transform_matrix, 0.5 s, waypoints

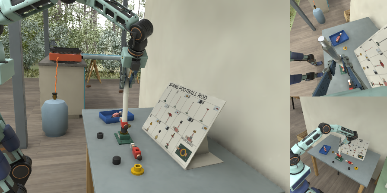R 592 -146 275, 2 60 -80, 100 -4 0, 23. Base. Camera 312 -1081 453, 36 90 -23, 93 -35 7
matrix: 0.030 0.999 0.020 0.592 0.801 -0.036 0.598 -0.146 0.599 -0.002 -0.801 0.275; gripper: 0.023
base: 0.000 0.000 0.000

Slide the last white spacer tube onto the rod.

matrix: 0.030 0.999 0.020 0.592 0.801 -0.036 0.598 -0.146 0.598 -0.002 -0.802 0.274; gripper: 0.056
